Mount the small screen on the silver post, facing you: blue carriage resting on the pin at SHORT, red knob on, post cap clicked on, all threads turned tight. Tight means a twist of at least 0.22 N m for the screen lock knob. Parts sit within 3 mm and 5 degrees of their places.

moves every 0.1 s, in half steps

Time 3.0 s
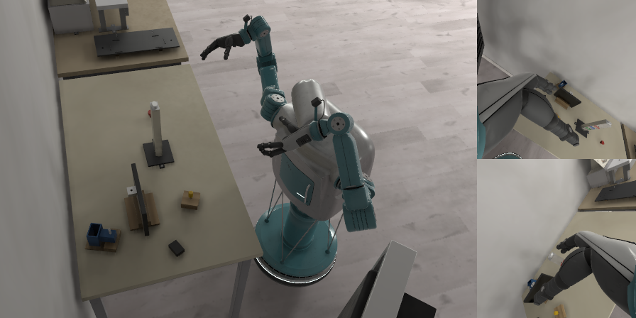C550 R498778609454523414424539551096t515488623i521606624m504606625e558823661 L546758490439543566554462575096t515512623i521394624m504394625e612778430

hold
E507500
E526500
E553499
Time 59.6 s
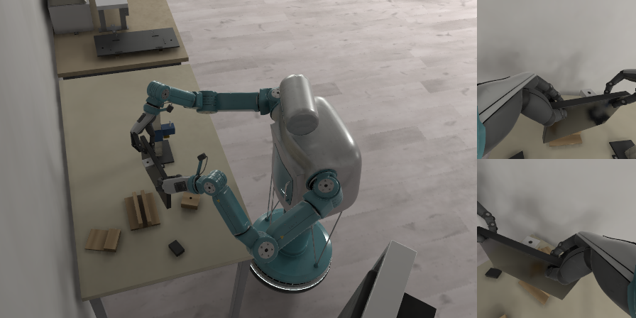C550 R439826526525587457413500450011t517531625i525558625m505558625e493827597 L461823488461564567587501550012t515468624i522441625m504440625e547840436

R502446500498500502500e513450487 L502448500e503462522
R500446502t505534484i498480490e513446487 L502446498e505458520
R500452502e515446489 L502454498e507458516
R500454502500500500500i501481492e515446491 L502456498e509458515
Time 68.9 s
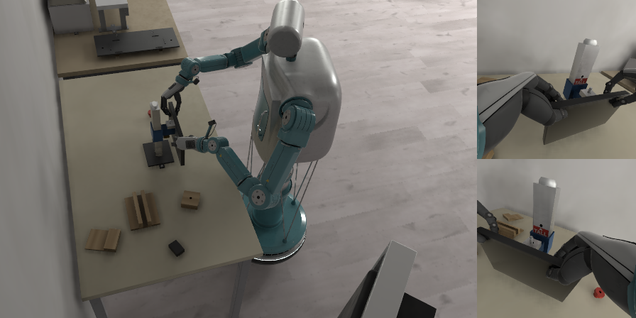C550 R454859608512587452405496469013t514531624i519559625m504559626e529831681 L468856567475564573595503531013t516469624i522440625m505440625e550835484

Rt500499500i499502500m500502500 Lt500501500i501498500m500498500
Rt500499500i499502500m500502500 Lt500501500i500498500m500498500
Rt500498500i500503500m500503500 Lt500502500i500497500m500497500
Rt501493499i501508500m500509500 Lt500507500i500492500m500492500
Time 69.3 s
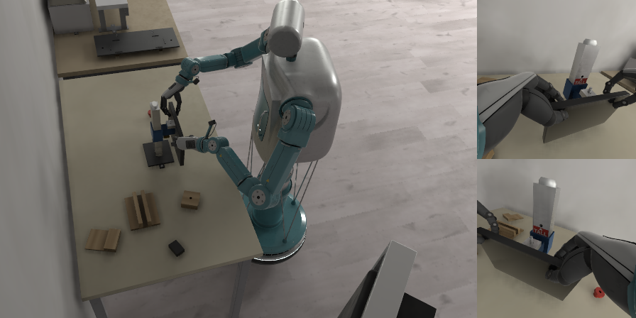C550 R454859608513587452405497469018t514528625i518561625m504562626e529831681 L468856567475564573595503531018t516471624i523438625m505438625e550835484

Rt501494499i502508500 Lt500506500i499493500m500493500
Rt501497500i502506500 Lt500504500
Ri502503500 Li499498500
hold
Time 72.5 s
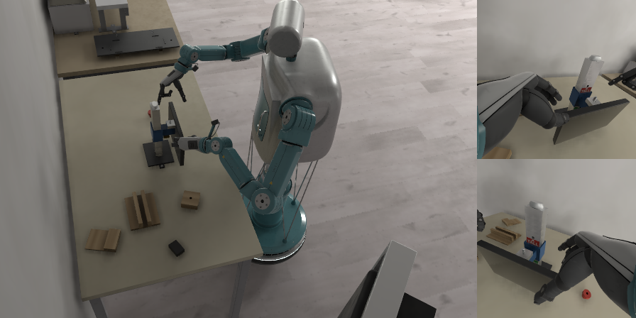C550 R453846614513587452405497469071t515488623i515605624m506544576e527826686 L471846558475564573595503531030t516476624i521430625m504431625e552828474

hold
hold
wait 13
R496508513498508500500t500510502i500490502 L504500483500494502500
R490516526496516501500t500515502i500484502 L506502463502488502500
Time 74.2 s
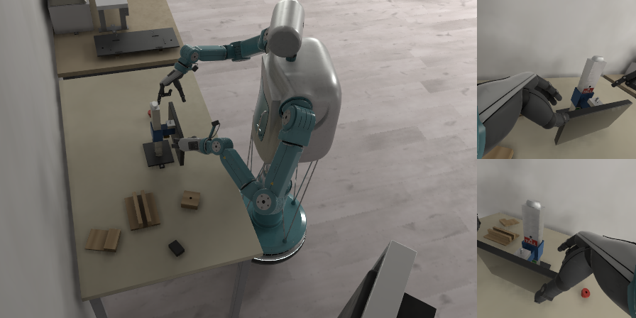C550 R452847616511586451404496473063t515493624i515600625m506544575e527826686 L471846556472563572594503533030t516476624i521430625m504431625e553828474

R486526541492524501500t500515501i500484501 L509500442504484501500
R481532549490530502500t500511500i500489500 L511500425504482501500
R478538556490534500500t500509500i500490500 L511502413504478501500e552470460
R479540558490534500500t500511500i500490500 L512502409506476499500
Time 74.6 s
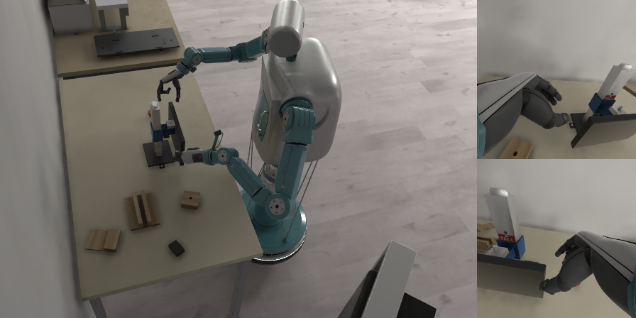C550 R447854627499582443400495495040t515508625i515583626m506544575e535829688 L473846539461561569588502547030t516476624i521430625m504431625e563824467

R479540558490536500500t500504500i500496500m500500499 L512500407506474499500
R479540558490536502500t501514498i501487498m500500497 L512500409504474501500
R479540558490536502500t500501500i500498500m501500500 L512502419504478501500
R477540558490536500500t500502500m500500501 L509502430504482501500
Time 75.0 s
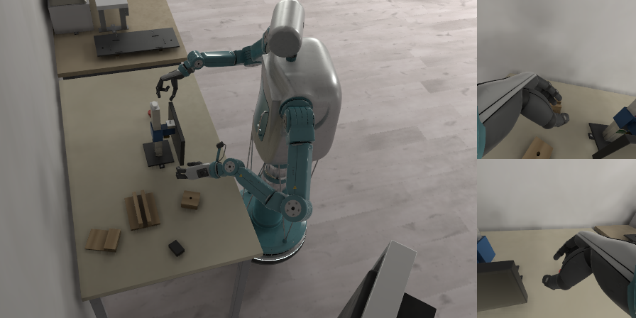C550 R442863639483578440403495522027t515517624i516575625m506544573e543833687 L475846520450558564579501561030t516476624i521430625m504431625e575817460

R476540556490536500500 L506500448502486502500e524474486
R478540556490536502500 L503500465502490500500
R480538554490536502500 L502500484
R479538550492534501500 L501502496500498500500
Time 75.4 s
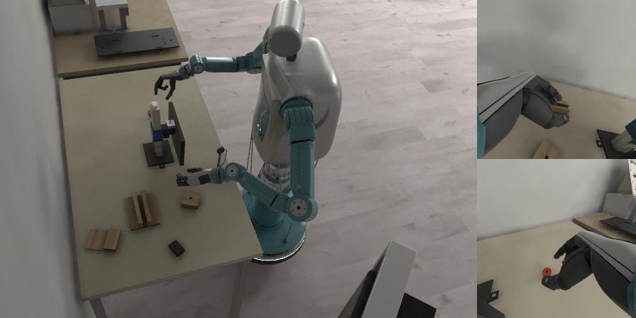C550 R437871651466573440412498547029t515516625i516577626m506544574e547837681 L476846514446557562575500566030t516476624i521430625m504431625e579813458

R477538538494528501500
R479538521494522501500
R482534503496512501500
R487530492500506500500
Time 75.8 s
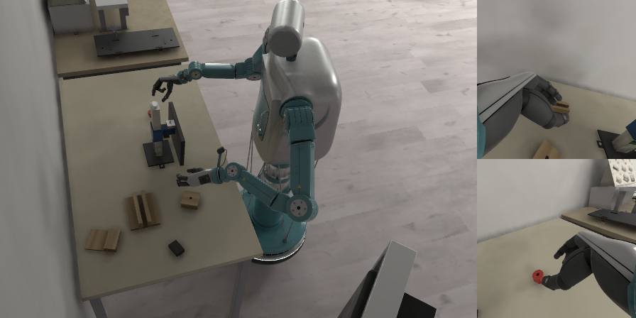C550 R433879655458570442419500558029t515516625i516577626m506544574e546841674 L476846514445557561575500566030t516476624i521430625m504431625e579813458

R493516491
hold
R500500500
hold
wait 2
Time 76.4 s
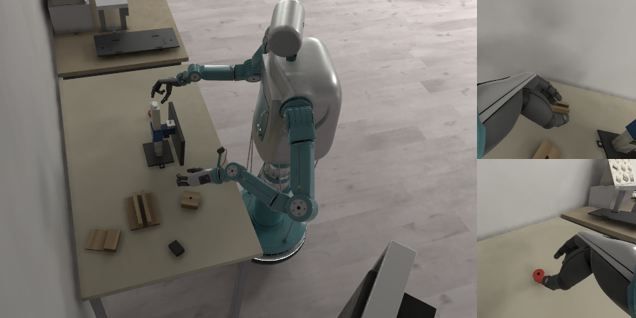C550 R432880654458571443419499559029t515516625i516577626m506544574e545842672 L476846514446557562575500566030t516476624i521430625m504431625e579813458

R490516489
R480536477500500498500
R473552468
R470556464t500503500i500497500
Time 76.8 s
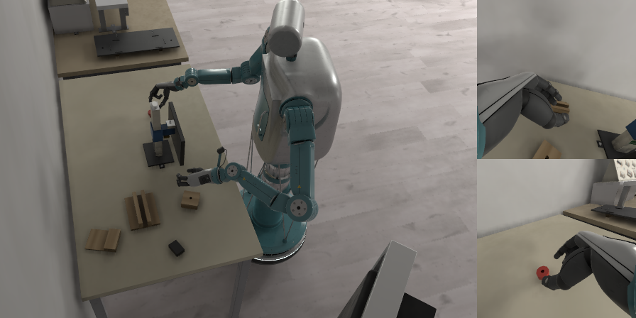C550 R428887650458571443419500559029t515516625i516577626m506544574e540842667 L476846514446557561575500566030t516476624i521430625m504431625e579813458

R477548469500502500500t500505500i500495500
R484534478i500495500
R492518489t500505500i500494500
Rt500505500i500494500
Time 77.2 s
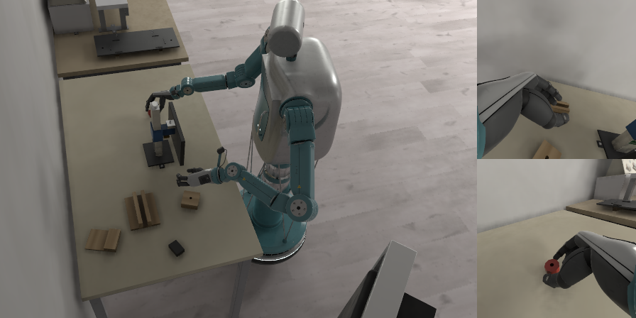C550 R424894645458571443420500560022t515521625i516572626m506544574e534842661 L476846514446557562575500566030t516476624i521430625m504431625e579813458

Ri500494500
Rt500505500i500494500
Rt500505500i500496500
Rt500507498i500492498m500500499
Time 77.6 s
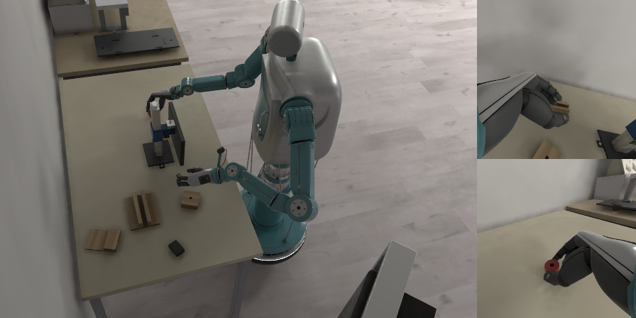C550 R424894645458571443420500560016t515525625i516567626m506544574e534842661 L476846514446557562575500566030t516476624i521430625m504431625e579813458

Rt501515496i502485495m500500497
Rt502521493i503479492
Rm500500497
R500498500t502522494i503479493m500500497
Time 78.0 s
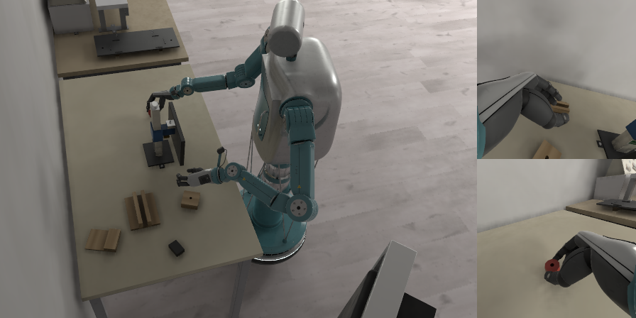C550 R424894645458571443420500560013t515526624i516565625m506544571e534842661 L476846514446557562575500566030t516476624i521430625m504431625e579813458

R500480500t502521494m500500497
R500462500m500500497
R500460500
R500466500m500500497
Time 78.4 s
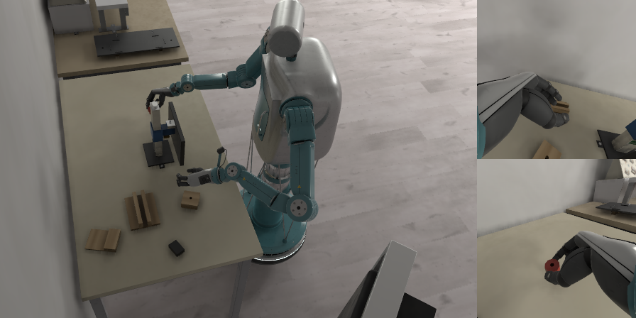C550 R424888645458571443420500560013t515526624i516565625m506544568e536843662 L476846514446557562575500566030t516476624i521430625m504431625e579813458

R500480500
Rm500500497
hold
Rt503521494m500501498
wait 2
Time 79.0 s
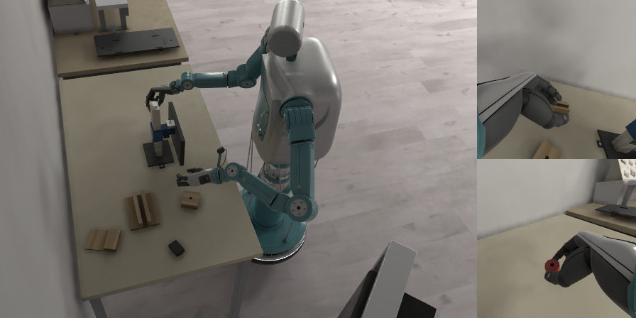C550 R424886645458571443420500560013t515526624i516565625m506545564e536843662 L476846514446557562575500566030t516476624i521430625m504431625e579813458

R505482493
R508460485
R512440476
R516424469500498500500
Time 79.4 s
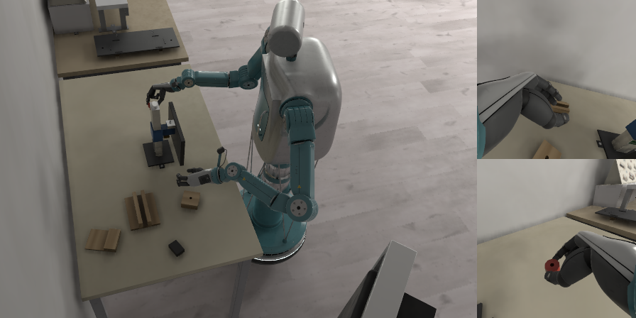C550 R426878642458571443420500560014t515526624i516565625m506545563e539844661 L476846514446557562575500566030t516476624i521430625m504431625e579813458

R519414465
R519410465
R522412460500498498500e497502492
R525416452e492502489
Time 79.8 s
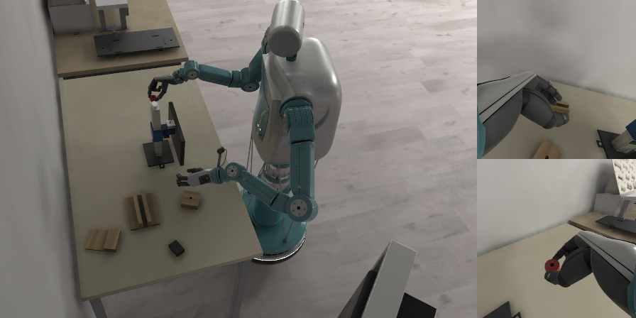C550 R430859634459571443419500559014t515526624i516565625m506545563e540845659 L476846514446557562575500566030t516476624i521430625m504431625e579813458

R531430439e495504479
R539446425500498498500e498502486
R544460418e500502488
R544466416500498498500e497500490
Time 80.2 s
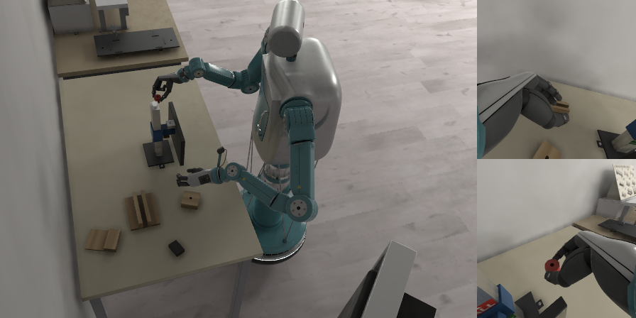C550 R439846619460572443419501558014t515526624i516565625m506545563e539846655 L476846514446557562575500566030t516476624i521430625m504431625e579813458

R545470414498496498500t504521494i502479493m500500499e489498494
R546470416e485496492
R544472420500498498500e476494491
R539474425500498498500e470490490
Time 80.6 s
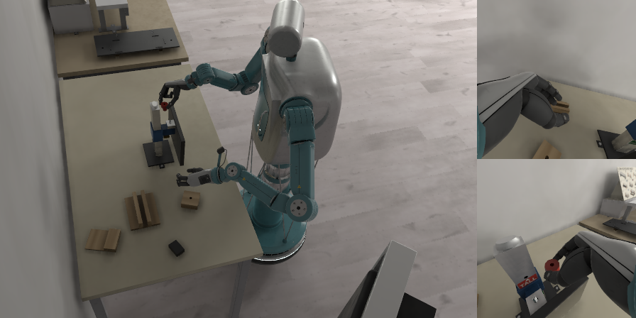C550 R448840601461572442418502557014t516526624i515565625m506545563e536845653 L476846514446557562575500566030t516476624i521430625m504431625e579813458

R531488441e477492493
R524502456e491498491
R514516476500498498500
R506524489
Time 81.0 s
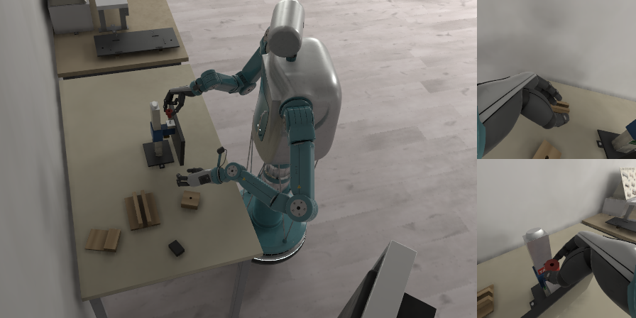C550 R454840591462572442418503557014t517526624i515565625m506545562e534844651 L476846514446557562575500566030t516476624i521430625m504431625e579813458

R502518498500498500500
hold
hold
hold
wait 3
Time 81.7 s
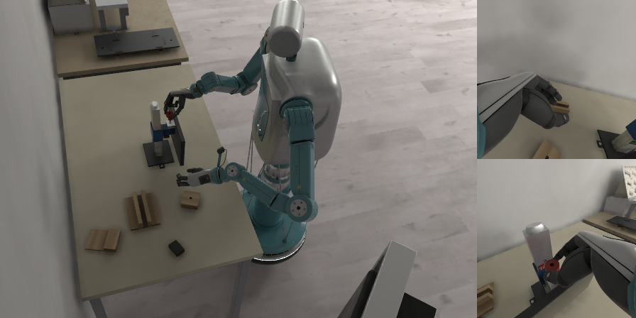C550 R454842590463572441417503556014t517526624i515565625m506545562e535845652 L476846514446557562575500566030t516476624i521430625m504431625e579813458

R500502500500500502500t501521494
R500504500503500506500
R502504500503500508500
R502504500503500506500
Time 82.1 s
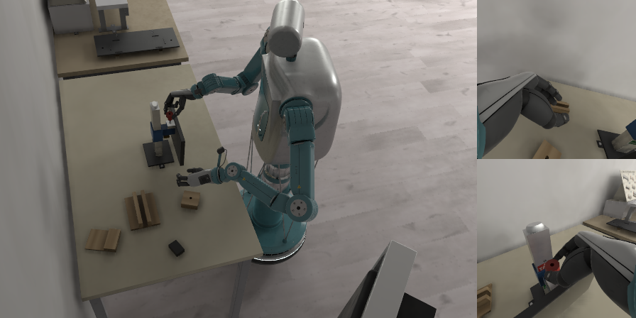C550 R454842590460571442417499556014t516526624i515566625m506545562e536845652 L476846514446557562575500566030t516476624i521430625m504431625e579813458

R500510500503500504500
R500518500
R500522500
R500522500
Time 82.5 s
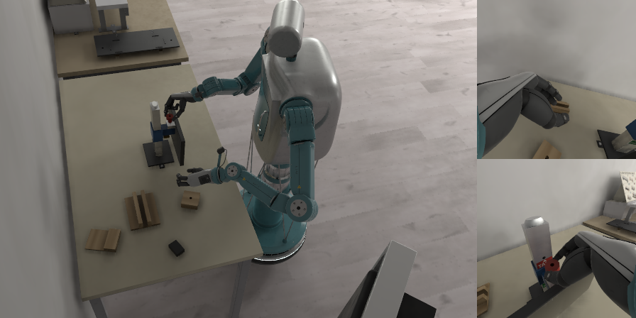C550 R454846590459571443417497556014t516526624i515565625m506545562e538846653 L476846514446557562575500566030t516476624i521430625m504431625e579813458

R500512500
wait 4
Rt501511497i502489497
R498502500t500501500i500499500
Rt500499500i500501500
Rt500499500i500502500
R498500498506498497500t500499500i500502500
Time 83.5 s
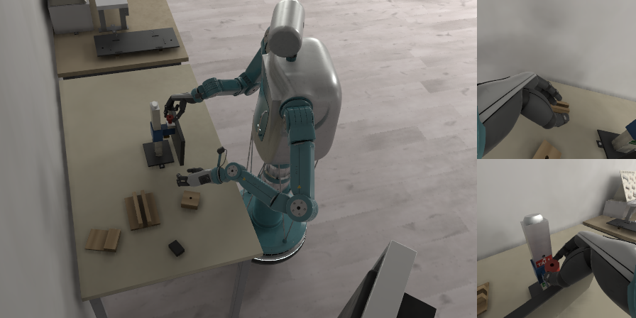C550 R454847590459571443417497556017t516524625i515567626m506545562e539846653 L476846514446557562575500566030t516476624i521430625m504431625e579813458

R498498498511494492500t500498500i500503500
R498496498516488487500t500495500i500506500m500499504
R498494498520486485500m500499506
R497494496526484484500t500498500m500500506
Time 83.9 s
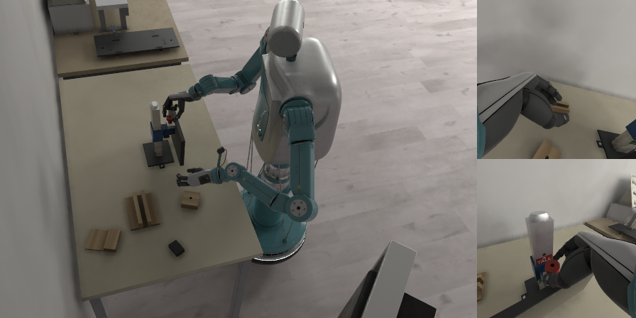C550 R454847590469580449413498549023t516520625i515573626m506544566e532844652 L476846514446557561575500566030t516476624i521430625m504431625e579813458

R497496494528484486500m500500506
R497496494531486489500m500500506
R497496494533486493500e456476491
R499498494534484497500
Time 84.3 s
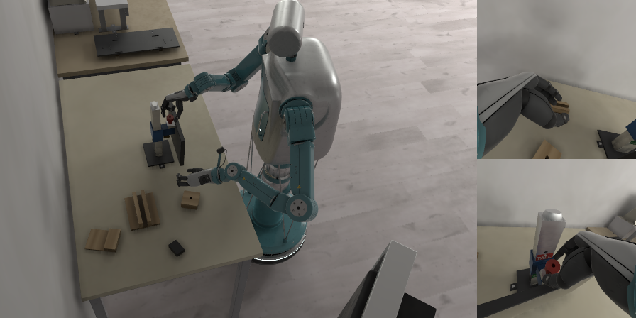C550 R454847590482592466408496539024t516520625i515574626m506544573e522839650 L476846514445557561575500566030t516476624i521430625m504431625e579813458

R499498496532484497500m500500501
R499498494532486499500
R499498494533486501500
R499500494529486502500
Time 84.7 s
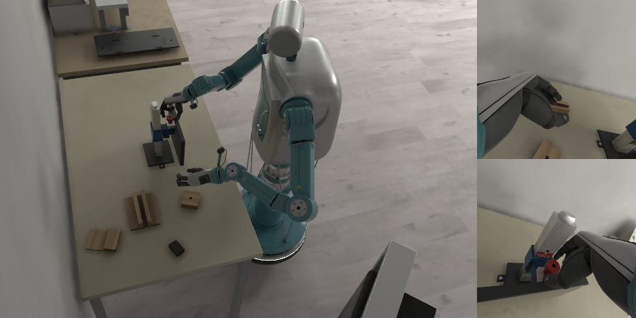C550 R454846590485598488404488526024t516520625i515574626m506544574e516834647 L476846514446557561575500566030t516476624i521430625m504431625e579813458

R499500496524486500500
R500500498518490501500
R502500498512490500500
R500500498506470501500
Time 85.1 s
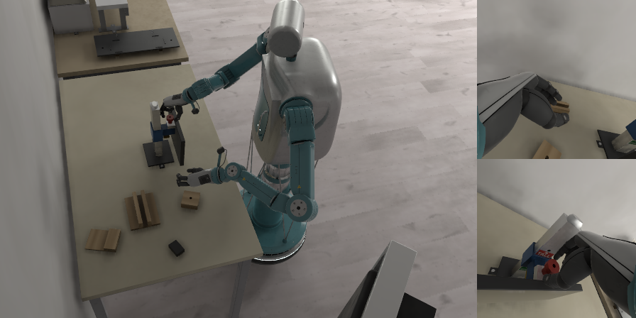C550 R454847590485599501402485516024t516520625i515574626m506544574e513832646 L476846514446557562575500566030t516476624i521430625m504431625e579813458

R500500500502444500500e498490565
R501500504500420500500
R499500504500404500500
R499500504498396498500
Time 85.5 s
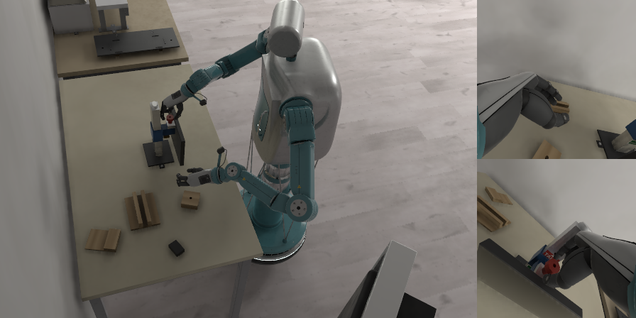C550 R454847590485599495409485462024t516520625i515574626m506544574e513828663 L476846514446557562575500566030t516476624i521430625m504431625e579813458

R500500502498394498500
R498498502498396498500
R494498503498400498500
R492496503498402498500
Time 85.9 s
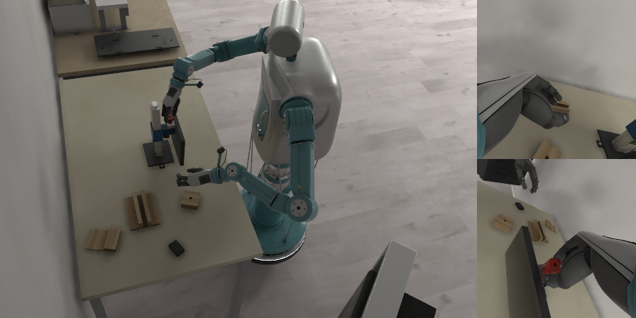C550 R454847590494599487461486409024t516520625i515574626m506544574e507817674 L476846514446557561575500566030t516476624i521430625m504431625e579813458

R494496501498400498500
R497496496498398500500
R497498496498396500500
R498498498498408500500
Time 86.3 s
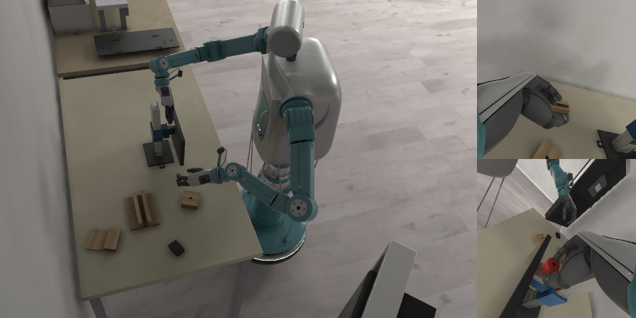C550 R453847590505599486533485407024t516520625i515574626m506544574e496809659 L476846514445557561575500566030t516476624i521430625m504431625e579813458

R500500498500426500500t500502500i500498500
R500500498500454500500t500505500i500494500
R500500500
R500502502502500500500t499505500i499494500
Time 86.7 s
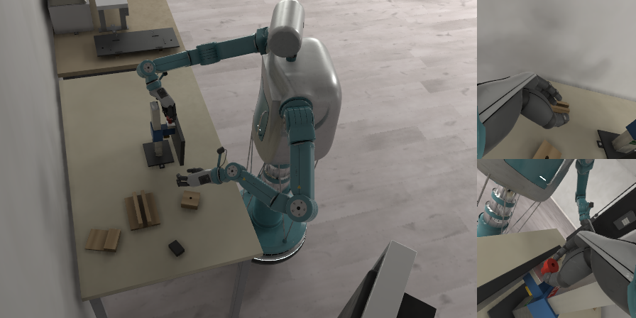C550 R453846589511599487565483425018t516523625i516570626m506544574e491801645 L476846514445557562575500566030t516476624i521430625m504431625e579813458

Rt499504500i499495500
Rt500502499i500496499
R498500500500504502500t501513496i502485495m500500498
R500500500500524502500t502523492i504476491m500500497
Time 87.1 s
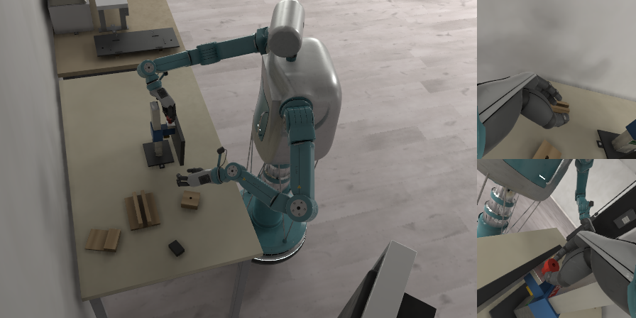C550 R453847590510599488563484424014t515526624i515567625m506544574e491802646 L476846514446557562575500566030t516476624i521430625m504431625e579813458

R500500502500548500500m500500497
R500500502500570500500t502524492i504477491m500500497
R500500502500586500500i504476491m500500497
R502500502498596500500i504477492m500500497
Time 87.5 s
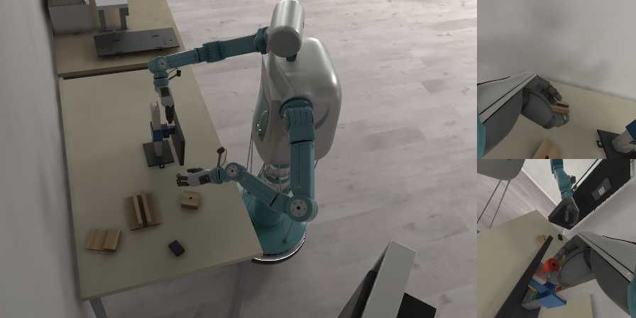C550 R453847590503599486521486403013t515527624i516566625m506544569e498811663 L476846514446557562575500566030t516476624i521430625m504431625e579813458

R502500502498598500500t503523493m500500497
R504500499498596500500t503522493i503478492m500500497
R504502497498592500500t503520494i501479493m500500497
R506502497498592500500t504520494i501480493m500500497
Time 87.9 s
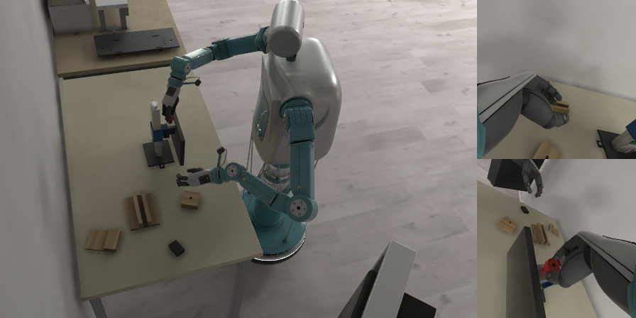C550 R453847590493599487453485413013t514527624i517566625m506544566e508817675 L476846514446557562575500566030t516476624i521430625m504431625e579813458

R503500495500596500500t504519494
R501500496500598500500t505518495i502481494m500501498
R501500496498598500500i502482494
R501500496500598500500t504518495
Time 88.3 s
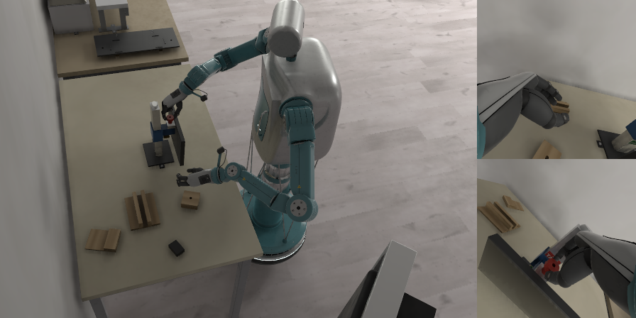C550 R454847590486599494408485465014t515526624i516566625m506545563e511826665 L476846514446557561575500566030t516476624i521430625m504431625e579813458

R499500496502598500500t503518495i502483495
R499500496502588502500
R499500496502574502500t503517496i502485496
R500500498502548500500t501508498i501493498
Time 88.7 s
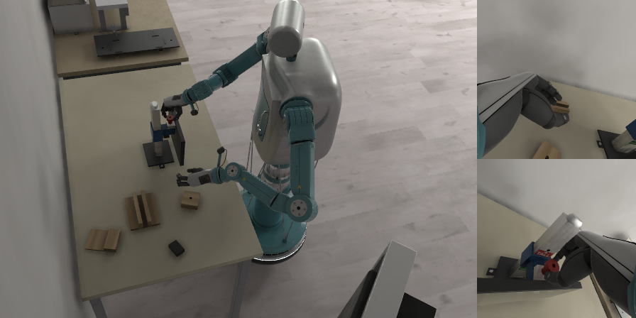C550 R454847590485599503405484527014t515526624i515565625m506545563e511831644 L476846514445557561575500566030t516476624i521430625m504431625e579813458

R500500498502522500500t501500500i501500500
Rt501499500i501501500
Rt501499500i500502500
Rt501498500i500502500
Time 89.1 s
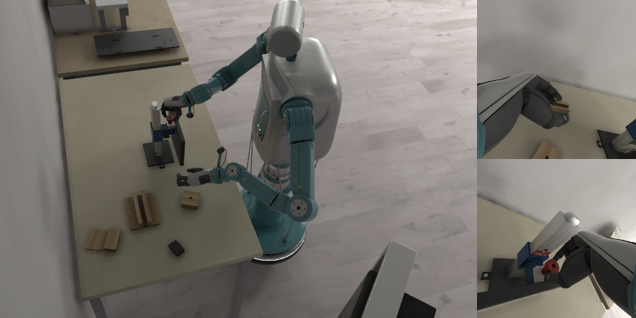C550 R454847590485599505408484536018t514523624i516567625m506545563e511830640 L476846514446557562575500566030t516476624i521430625m504431625e579813458

Rt501497500i500504500
Rt501496500i500505500m500499505
Rm500499506
Rt500499500i499503500m500500506
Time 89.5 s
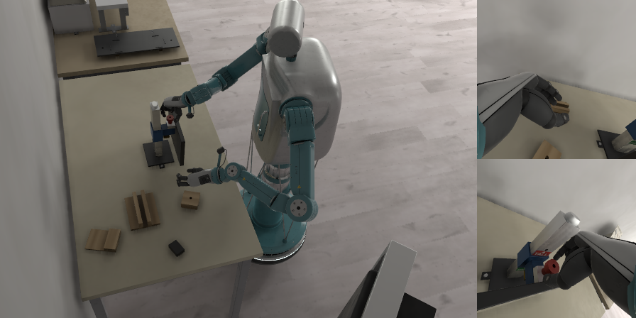C550 R454847589485599506408484536023t515520624i516572625m506544568e511830640 L476846514446557562575500566030t516476624i521430625m504431625e579813458

R500500500500482500500m500500506e496498525
R500500502500456500500m500500505
R501502504500432500500
R501502504500414500500m500500502
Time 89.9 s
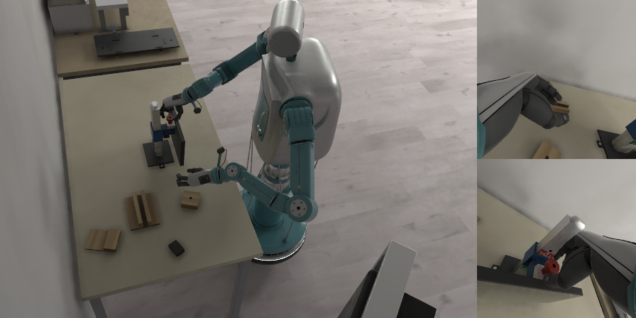C550 R454847589484599500401484499024t515520624i515574625m506544573e511830651 L476846514446557562575500566030t516476624i521430625m504431625e579813458

R500500502500404500500e503472609
R498500502500402498500
R498500502500400498500
R498500502498400498500
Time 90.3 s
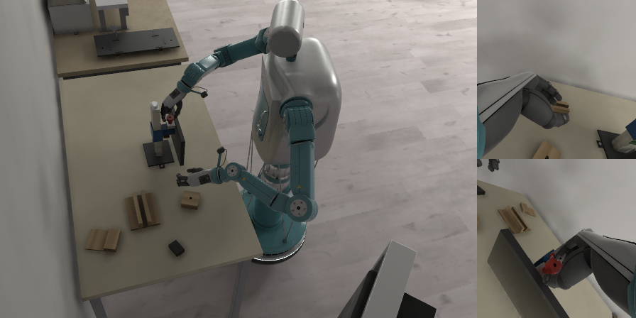C550 R454847590489599491427486433024t515520624i515574625m506544574e510822671 L476846514446557562575500566030t516476624i521430625m504431625e579813458

R497498505498404498500
R494498503498406498500
R494498501498406498500
R494498499498404498500
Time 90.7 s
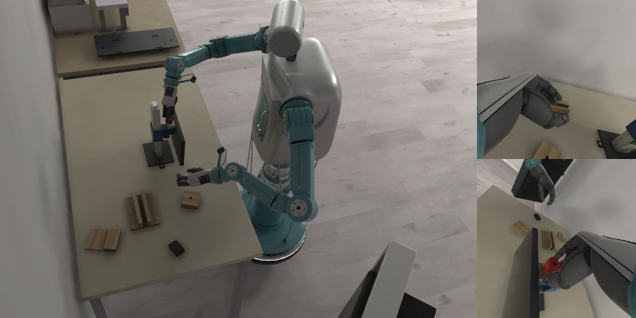C550 R453847590498599486487486402024t515520624i515574625m506544574e504812674 L476846514446557561575500566030t516476624i521430625m504431625e579813458

R496498499498402500500
R498498498498400500500
R500498498498410500500
R499498496500426500500
